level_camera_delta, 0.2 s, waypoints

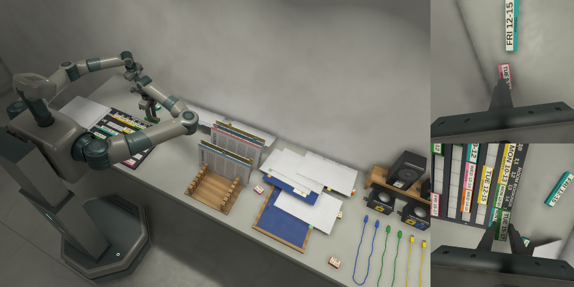R -355 1258 1223, 0 100 1, 40 -1 92, 35. L -498 1321 1589, 10 98 18, -59 21 -78, 0. Base. Camera 1387, 1 77 63, 100 -2 0

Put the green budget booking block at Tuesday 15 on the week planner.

R476530443499507501490 L500500500 B500500500
